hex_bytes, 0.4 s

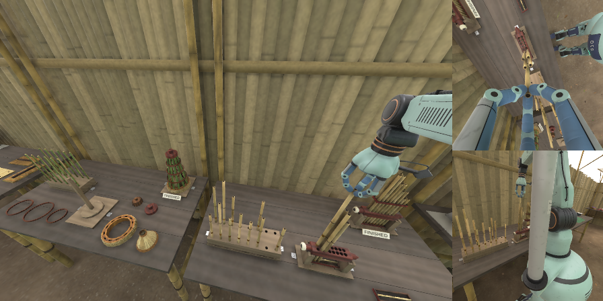R 410 369 326, -2 100 -1, -91 -2 -42, 6, tips 0 -9 145, 9 6 146, -11 6 146. Base. Head 11 34. Camera 854, 0 56 83, 100 0 0

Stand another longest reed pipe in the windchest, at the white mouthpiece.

8017F1AB8800800800F4B800800800800800800800800800800800800800800
